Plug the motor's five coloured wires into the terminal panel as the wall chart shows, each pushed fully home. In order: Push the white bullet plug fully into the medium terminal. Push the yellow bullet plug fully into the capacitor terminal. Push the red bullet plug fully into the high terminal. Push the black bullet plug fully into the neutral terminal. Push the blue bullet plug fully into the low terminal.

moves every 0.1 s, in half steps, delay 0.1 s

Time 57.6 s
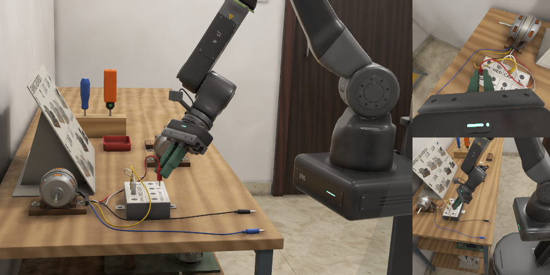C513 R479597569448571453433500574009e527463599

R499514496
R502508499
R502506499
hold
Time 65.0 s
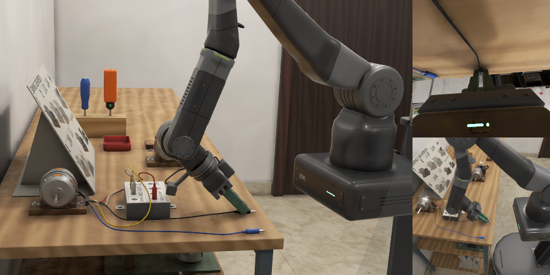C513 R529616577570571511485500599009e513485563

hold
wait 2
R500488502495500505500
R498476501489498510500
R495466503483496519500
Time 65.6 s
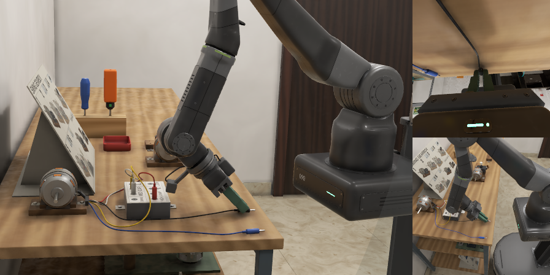C513 R529614577567574508484504599009e516481565

R489462504477496525500
R484462506475496529500
R478464507477496529500
R473466508478496530500
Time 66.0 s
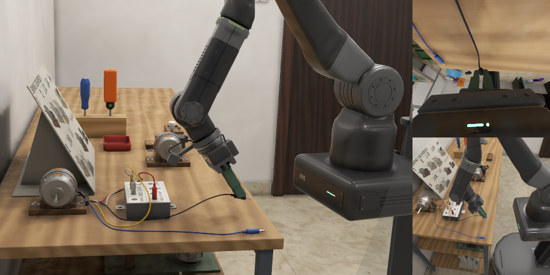C513 R525606578550586496479517596009e526467573

R471466508478496532500
R467468509478498534500
R465472508480498532500
R461476509482498533500
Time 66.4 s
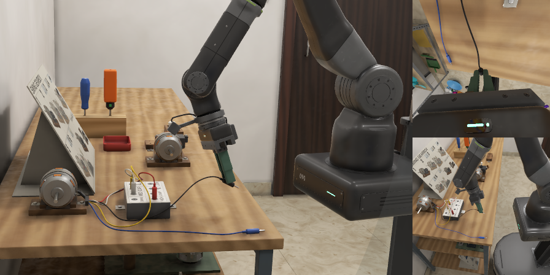C513 R518599580528594482471526592009e536458582

R459476509481500535500
R457478508483500537500
R454480510485500537500
R454482510487500536500
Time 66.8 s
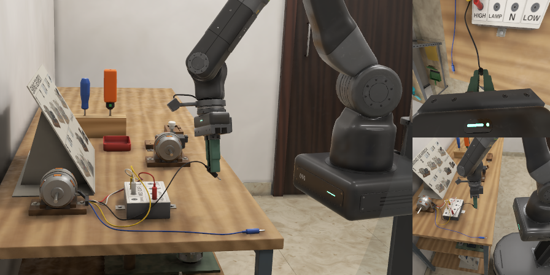C513 R508595582502595470463529588009e542453589

R453484509489498536500
R451486509491498537500
R451488509491498537500
R453492505494498535500
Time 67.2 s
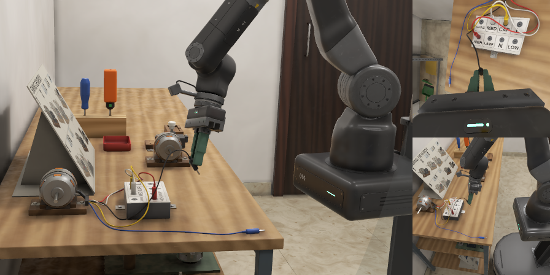C513 R498592584480591463456525586009e544452593

R455496506496498534500
R458498504496498532500
R462498505497496528500
R464500504500496527500
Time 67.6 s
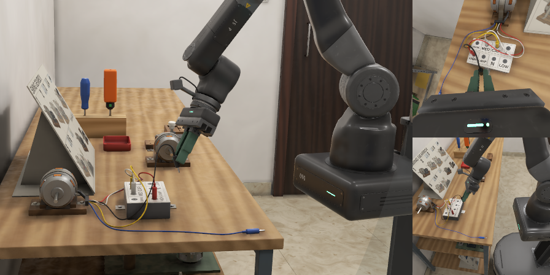C513 R488592585459582460450516585009e542453599

R467504502500496527500
R467510502502496525500
R464516504503496523500
R467526502502496519500
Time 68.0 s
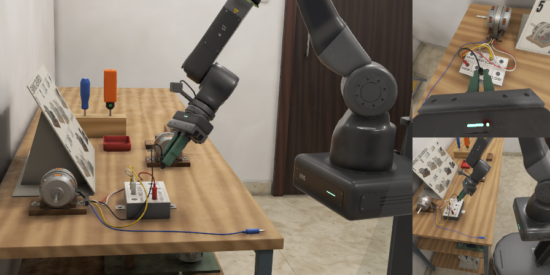C513 R480593586446574460445505584009e536457605

R473532500501498513500
R486524499
R498514500
R502508499
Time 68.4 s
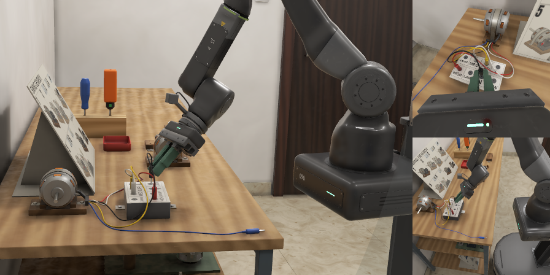C513 R475599586441570460444500583009e527465610

R502506499
hold
R502500499
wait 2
R504502499
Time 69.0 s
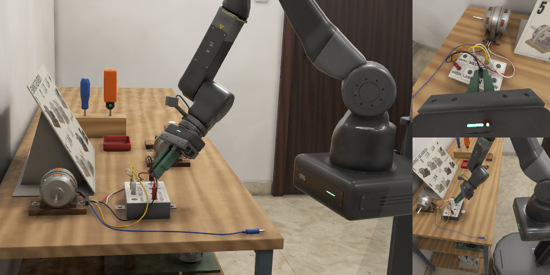C513 R475601586441570460444500583009e526466610

R504506499
R504510499
R502510499500498500500
R502512500
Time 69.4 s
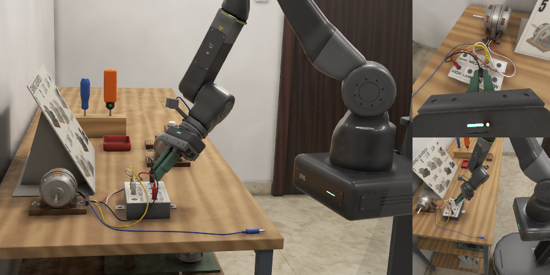C513 R475602586441570460444500583009e524468611

R502516499
R502520499
R502520499
R502522499
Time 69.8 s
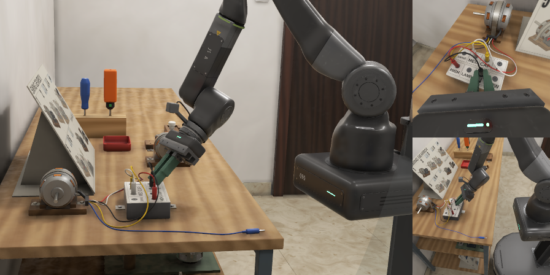C513 R475605586440569459444500583009e521471613

R502518499
R502510499
R502504499
R502500499
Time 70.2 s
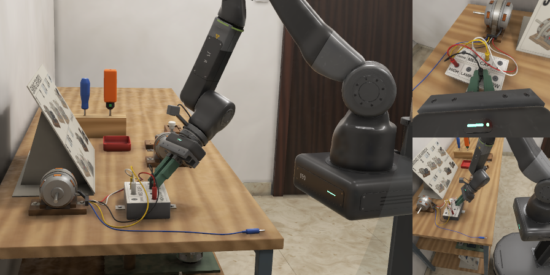C513 R475606586440568459444500583009e521471613

R502498499
hold
hold
R504498499500500500513
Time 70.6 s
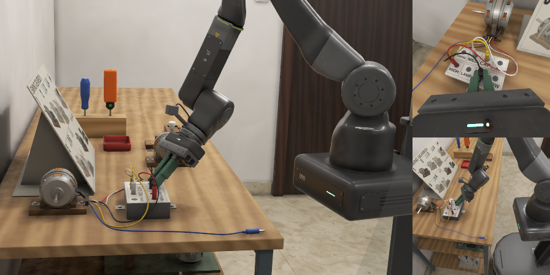C513 R475606586441570459444500583009e521471612

hold
hold
hold
hold
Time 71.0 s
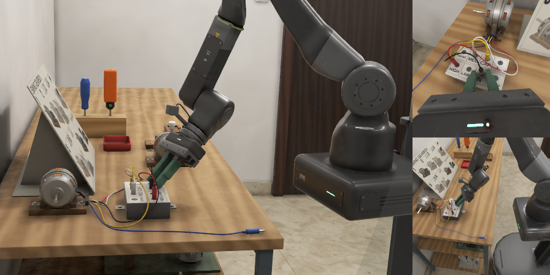C513 R475606586441570459444500583022e521471612

R500498500
hold
hold
hold
R514488501499500494508
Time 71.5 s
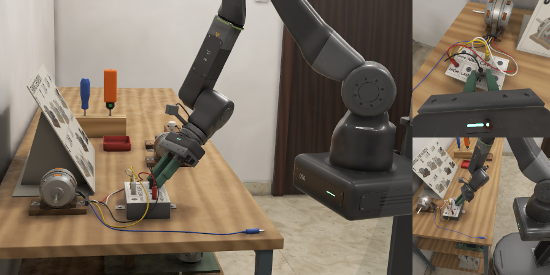C513 R475606586441570459444500583022e521471612

R526480504499502485500
R531480501500502482500
R530484497501502480500
R528486494501502478500
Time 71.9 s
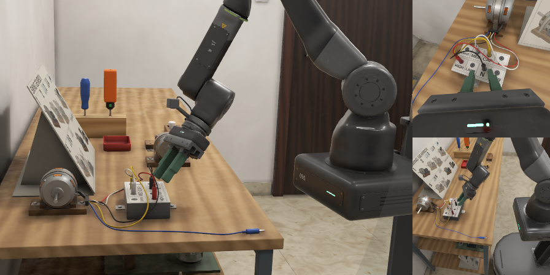C513 R481602587450576460445508583030e528464607

R527488490504502476500
R528490488504502476500
R528492486503502478500
R530494485504502476500
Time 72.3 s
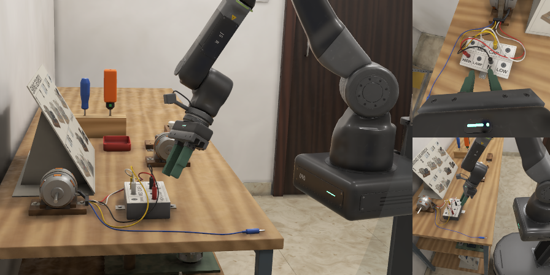C513 R486600585462584461448515584030e532460601

R533494483504502474500
R536494480505500472500
R539494476507500471500
R541496475510500467500
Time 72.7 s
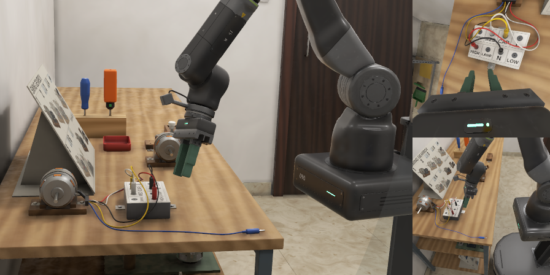C513 R494598580482592465452523585030e537456591

R544498471511500464500
R547498468511500464500
R547500466513500464500
R548502464515500464500
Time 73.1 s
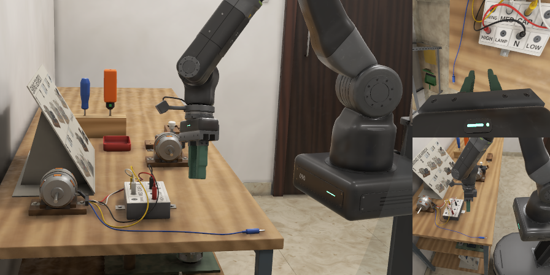C513 R504598573508596473459528587030e537457582

R546502464517498465500
R546504464519498465500
R546506464521500466500
R544508463522500468500
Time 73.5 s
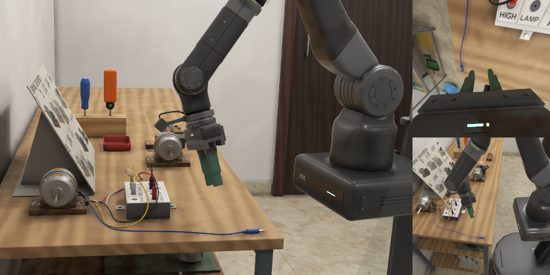C513 R513599565533593487465525591030e535461572

R544508463522500468500
R544510463523500471500
R541514465525500471500
R541516465525502471500
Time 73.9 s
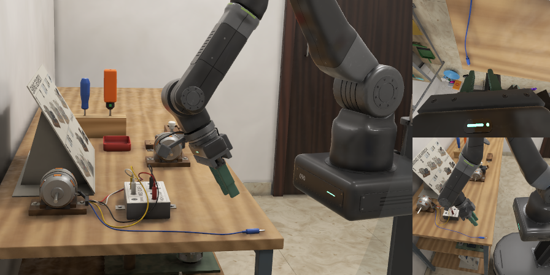C513 R522602557553584504470515594030e531468559

R539520464527504474500
R537528466524504479500
R534534469518504484500
R524532479511502490500
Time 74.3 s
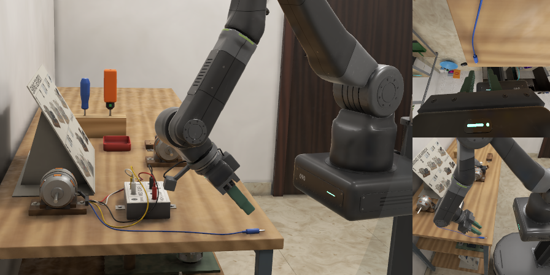C513 R530608550567573516474502597030e527479546

R513528491
R505516497500500500500
hold
R502500500500500500500
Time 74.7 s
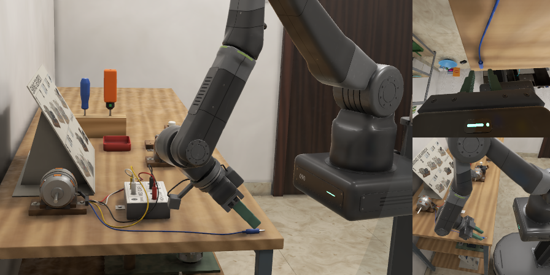C513 R532612548568571518474500597030e526483543

hold
R501500502
R501510502500502500500
R501520502
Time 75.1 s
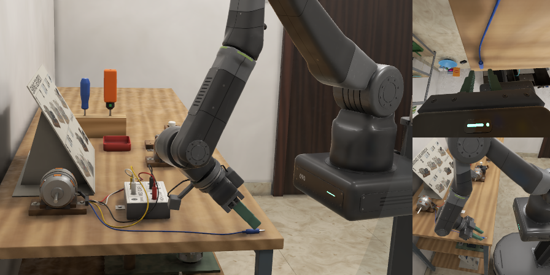C513 R532613548568571518475500597030e525484543

R501520502
R502514500
R502508500
hold
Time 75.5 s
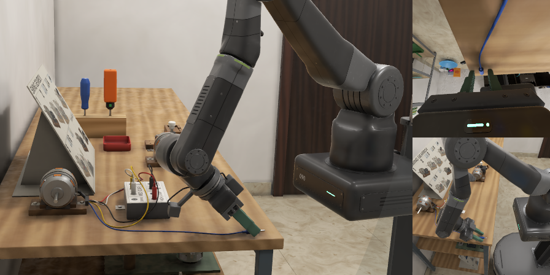C513 R532616548569571518475500597030e524487542

hold
R501498502500500500470
hold
hold
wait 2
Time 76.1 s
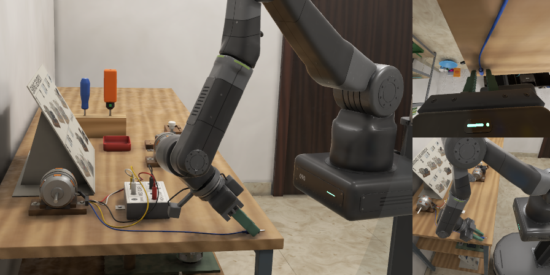C513 R532616548569571518475500597009e524487542

hold
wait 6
R497482505495500505500
R494466509488500514500
R490456516480498522500
